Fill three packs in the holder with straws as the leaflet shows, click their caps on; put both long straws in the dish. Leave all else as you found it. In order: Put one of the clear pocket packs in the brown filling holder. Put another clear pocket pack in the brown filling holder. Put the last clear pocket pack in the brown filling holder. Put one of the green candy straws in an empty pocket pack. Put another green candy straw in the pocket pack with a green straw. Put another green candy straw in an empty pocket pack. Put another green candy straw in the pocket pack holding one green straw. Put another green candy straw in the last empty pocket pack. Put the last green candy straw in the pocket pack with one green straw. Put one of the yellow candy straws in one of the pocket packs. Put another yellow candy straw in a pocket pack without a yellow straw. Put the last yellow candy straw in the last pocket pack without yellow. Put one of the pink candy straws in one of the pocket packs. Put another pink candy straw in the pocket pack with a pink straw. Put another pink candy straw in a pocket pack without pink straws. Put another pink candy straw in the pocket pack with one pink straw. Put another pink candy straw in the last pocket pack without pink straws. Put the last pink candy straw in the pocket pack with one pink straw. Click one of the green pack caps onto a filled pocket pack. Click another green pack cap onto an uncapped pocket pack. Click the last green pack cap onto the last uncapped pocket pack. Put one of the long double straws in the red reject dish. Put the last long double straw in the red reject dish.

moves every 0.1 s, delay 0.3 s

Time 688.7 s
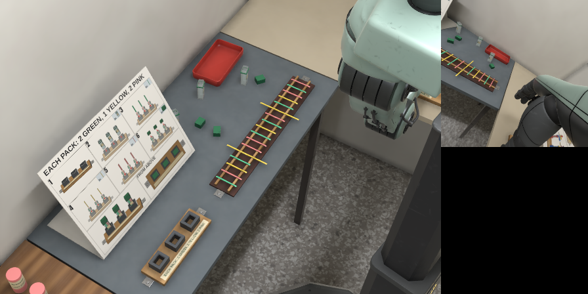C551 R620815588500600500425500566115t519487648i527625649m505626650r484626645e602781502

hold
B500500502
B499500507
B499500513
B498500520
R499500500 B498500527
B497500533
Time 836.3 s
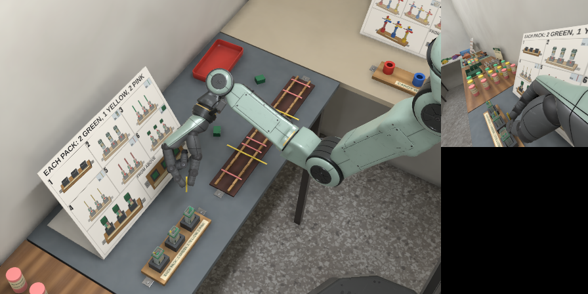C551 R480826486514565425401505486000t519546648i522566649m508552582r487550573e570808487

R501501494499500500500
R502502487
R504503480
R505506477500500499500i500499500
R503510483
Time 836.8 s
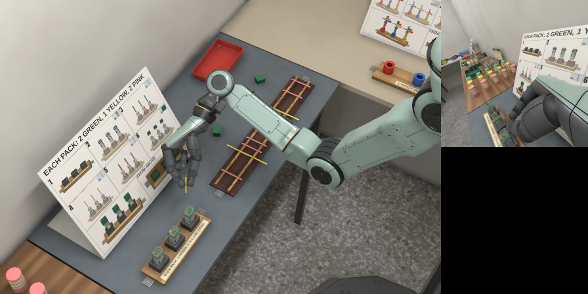C551 R480826485514564425401505486000t519546648i522566649m508552582r487550573e570808486

R501514492
R500516498t500502499i501498499
R500516500
R500514500
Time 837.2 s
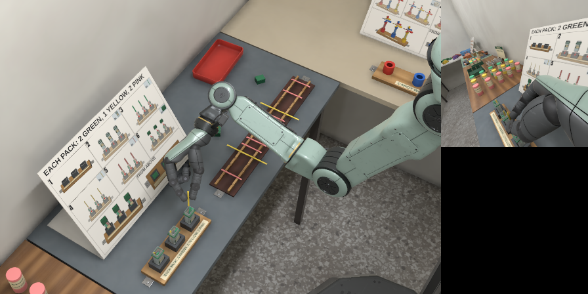C551 R482829476515564425401506486000t519546648i522566650m508552582r487550573e574811481

R501511500i500499500
R500506500t500501500
R500503500t500499500i499500500
Ri500501500
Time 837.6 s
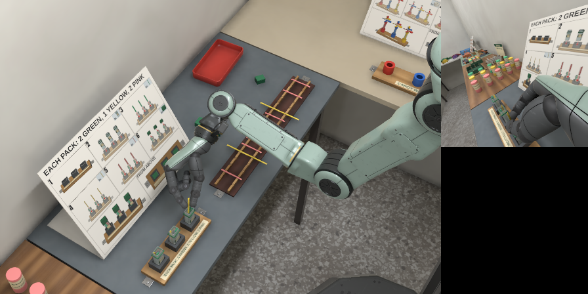C551 R482836476515564424401506486000t519546648i523566649m508552582r487550573e574812480

Rt500499500
Rt500499500i500502500
Rt500498500
Rt500497500i499502500m500500503r500499502
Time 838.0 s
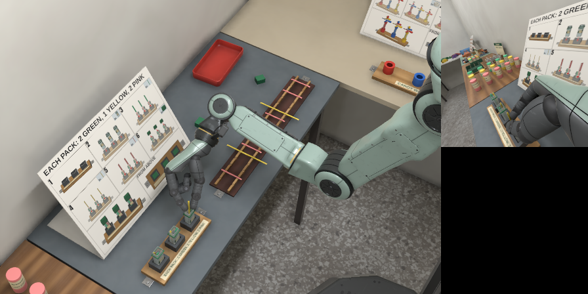C551 R482838476515564424401506486000t519545648i522567650m508552582r487550573e575812480

Ri500502500m500499504r500499504
R500499500t501498501i500502501m500500505r500499505
R500493500501500500500i500502501
R501488502502499502500t501501500i499500500m500501503r500500503
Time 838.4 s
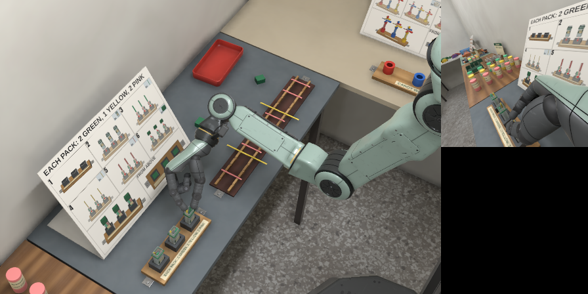C551 R482837476515564425401506486000t519543648i522569650m508552583r487549574e575812480

R505492506506497505500t501503499i500497499r500500501
R509498509510495507500t500504499i500496499m500500498r500500498
R512501511512494508500t500501500i500499500m500500501r499500500
R512502512513493510500t500502500i500499500m500500499r500500499
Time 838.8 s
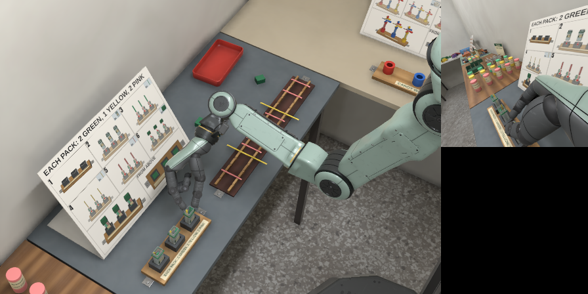C551 R482835476514565426401505485001t519541649i522571650m508552588r487548579e575812480

R512503512514493510500i500499500m500500497r500501497
R512503512514493510500t500499501i500501501m500500501r500500501
R513503512514493510500
R513504512514493510500i500502500
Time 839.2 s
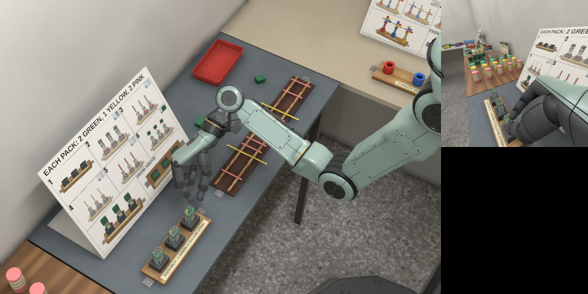C551 R486835481510579440403495477000t520544648i522568650m508552588r486548579e578813479

R513504512514493510500
R513504511514493509500
R512505511514493510500
R512506512514493510500
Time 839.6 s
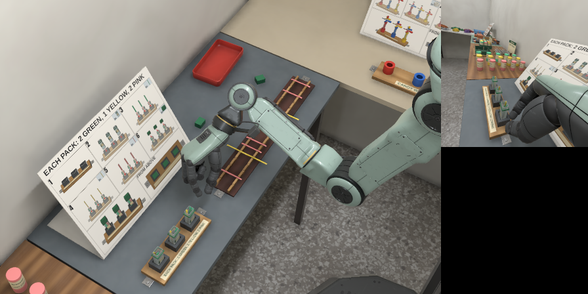C551 R491837488502591459407486465000t519543649i522569650m508552589r486548579e583815477

R513506512514493510500
R513505511514493510500
R513506512514493509500
R513507512514493509500
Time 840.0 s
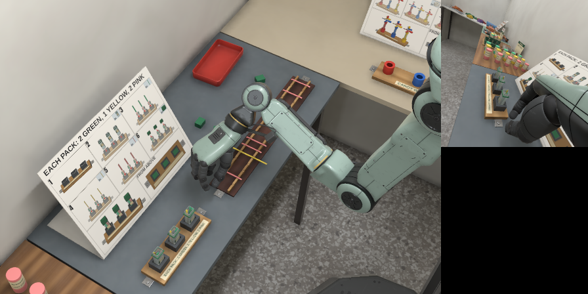C551 R496840494490597479414481452000t519543649i522570650m508552589r486548580e589818474

R513507511514493510500
R513507511514493510500
R513508512514493510500
R513509512514493510500
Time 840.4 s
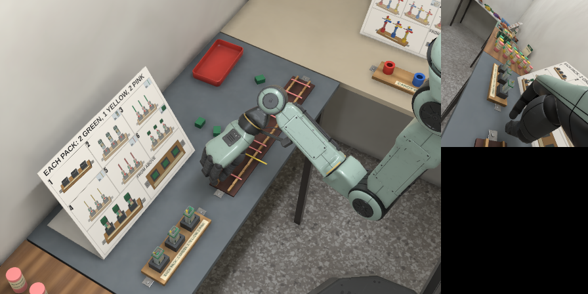C551 R502842500477597499423481439000t519543649i522570650m508552589r486548580e597820469

R513509512514494510500
R512508511514494510500
R511508511513494509500
R510508510512494508500
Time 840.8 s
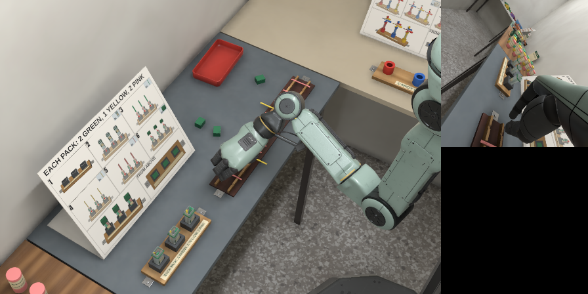C551 R507846507458589518434484426000t520543649i522570650m508552589r486548580e606821462

R508509507508496505500
R504508504504498503500
R501505502
R501502500501500500500
